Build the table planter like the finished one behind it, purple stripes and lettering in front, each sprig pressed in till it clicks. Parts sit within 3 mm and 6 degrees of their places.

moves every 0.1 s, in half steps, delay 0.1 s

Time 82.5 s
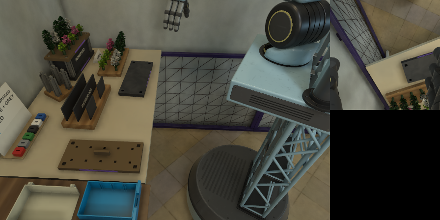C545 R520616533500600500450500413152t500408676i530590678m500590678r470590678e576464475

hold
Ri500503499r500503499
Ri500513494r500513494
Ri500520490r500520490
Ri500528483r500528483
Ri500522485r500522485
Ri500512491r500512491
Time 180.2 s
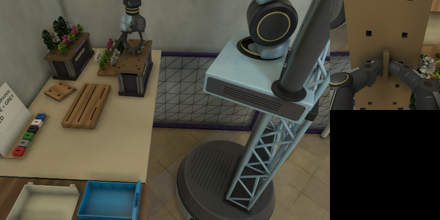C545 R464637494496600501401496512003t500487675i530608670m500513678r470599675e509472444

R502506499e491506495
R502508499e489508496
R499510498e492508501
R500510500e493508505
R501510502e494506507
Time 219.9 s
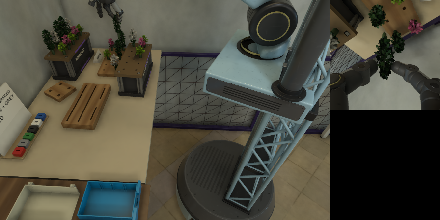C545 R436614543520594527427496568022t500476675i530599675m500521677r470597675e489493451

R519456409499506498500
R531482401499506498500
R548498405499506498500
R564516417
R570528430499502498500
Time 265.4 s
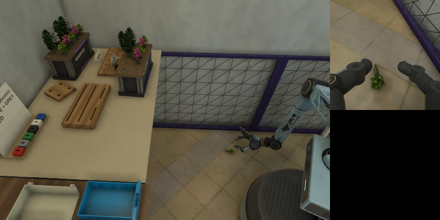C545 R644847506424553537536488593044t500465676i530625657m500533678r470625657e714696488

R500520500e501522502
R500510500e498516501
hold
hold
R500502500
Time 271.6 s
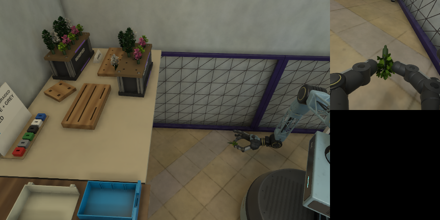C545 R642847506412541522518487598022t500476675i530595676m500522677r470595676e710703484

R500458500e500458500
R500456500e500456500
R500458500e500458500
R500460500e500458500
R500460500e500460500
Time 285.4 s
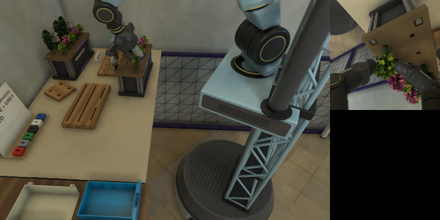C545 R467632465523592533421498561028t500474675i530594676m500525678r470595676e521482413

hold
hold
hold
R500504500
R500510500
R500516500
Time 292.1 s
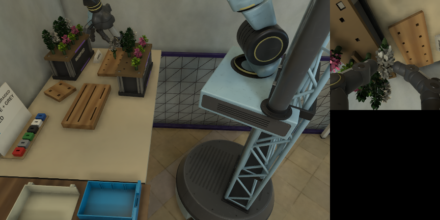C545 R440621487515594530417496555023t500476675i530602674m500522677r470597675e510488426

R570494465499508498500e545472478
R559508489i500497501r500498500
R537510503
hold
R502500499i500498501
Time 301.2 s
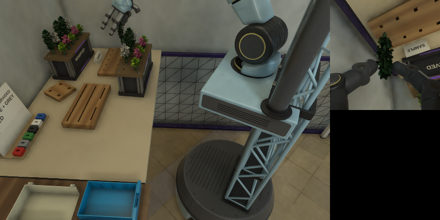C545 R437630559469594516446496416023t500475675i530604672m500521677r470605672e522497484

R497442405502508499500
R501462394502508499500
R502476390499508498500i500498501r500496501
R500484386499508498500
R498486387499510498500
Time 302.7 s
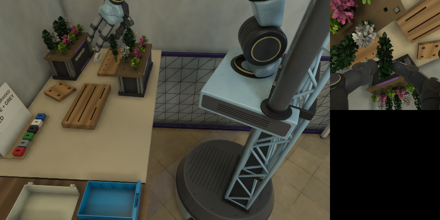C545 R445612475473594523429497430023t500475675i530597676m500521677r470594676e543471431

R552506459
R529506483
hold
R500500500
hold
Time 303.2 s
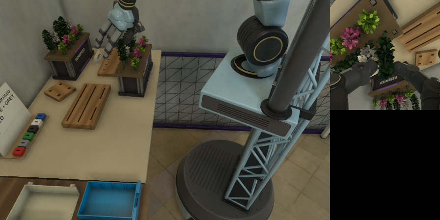C545 R454613467474594523429497430024t500475675i530597676m500523677r470594676e553468428

hold
R498502501
R497506499
R496508500
R496510502
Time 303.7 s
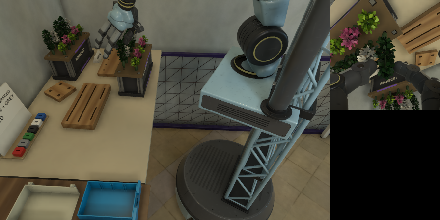C545 R453614467474594522429497430027t500474675i530597676m500525678r470594676e552468428

R497510503
R497508503
R499508503
R500508500
R502504499
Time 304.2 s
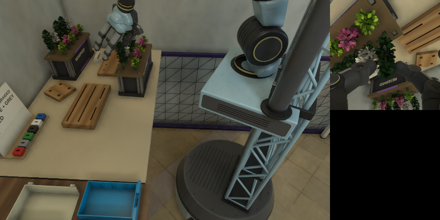C545 R453616467474594522429497430029t500473675i530597676m500526678r470594676e549469428

hold
hold
hold
R500506500
R500512500
R500518500
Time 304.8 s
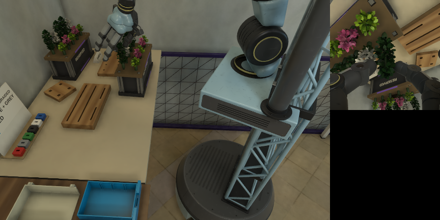C545 R453617467474594522429497430029t500473675i530597676m500526678r470594676e548469428

R500520500
R503516501
R502512499
R500502500i500499500m500472490
R500494500
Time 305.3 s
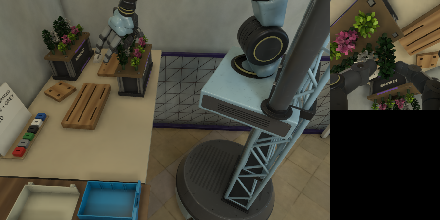C545 R453619467473594523429497430029t500474675i530597676m500526678r470594676e547470428

R500492500
Ri500498500
hold
hold
R500502500t500509498i500501500m500486496
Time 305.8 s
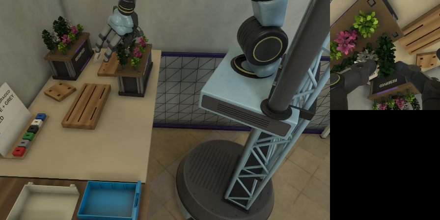C545 R453618467474594522429497430030t500473675i530594676m500526678r470594676e548470428

R502506499t500501500m500499500
Rt500499500m500501500
hold
R500502500t500499500
Rt500499500i500502499m500500499r500502499
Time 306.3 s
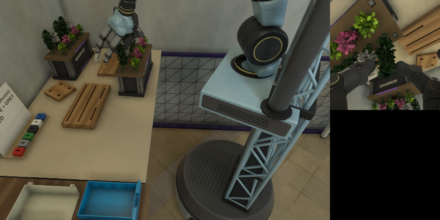C545 R453619467474594522429497430034t500471676i530596676m500528678r470594676e547470428

Rt500496500m500504500
Rt500495500
Ri500503499r500503499
R500498500t500499500i500514492m500501500r500515492
R500480500t500497500i500518489m500503500r500520489
R502458499t500494500i500516490m500506500
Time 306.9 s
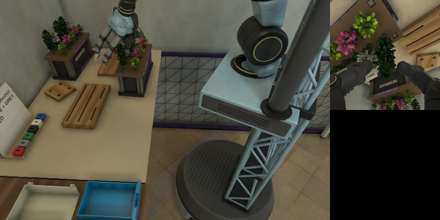C545 R453619467474594523429497430042t500466676i530601673m500532678r470600673e547470428

R511440491497502497500t500490500i500514490m500509500r500513491
R523432477493502494500t500488500i500510492m500511500r500510492
R539432459489500490500t500487500i500507494m500512500
R554436443485500485500t500489500i500504496m500511500r500505496
R561442436483500481500
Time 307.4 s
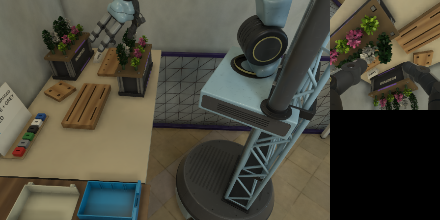C545 R458604462478596519428497431065t500455676i530622659m500543678r470622659e562466428

R562450433481500482500r500501499
R554466443484500483500i500501499
R541482455487500486500
R522496475r500503498
R509500490
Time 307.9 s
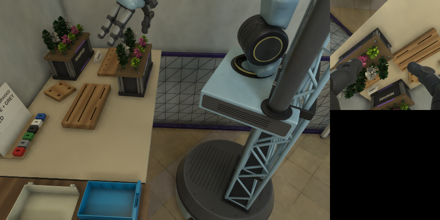C545 R472593447490599505428497431079t500448676i530624657m500550678r470622659e577465428

R502500499497500499500r500502498
hold
hold
hold
hold
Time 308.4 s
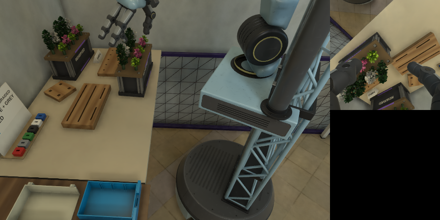C545 R473593446492600504428496431079t500448676i530624657m500550678r470625657e577465428

hold
hold
hold
hold
hold
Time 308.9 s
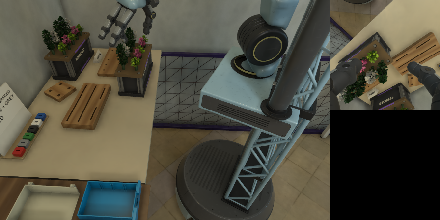C545 R473593446492600504428496431079t500448676i530624657m500550678r470625657e577465428

hold
hold
hold
hold
hold
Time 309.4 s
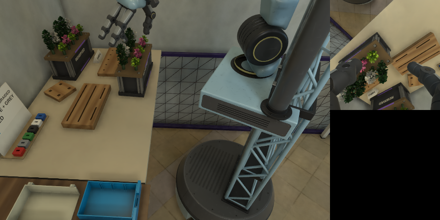C545 R473593446492600504428496431079t500448676i530624657m500550678r470625657e577465428

done
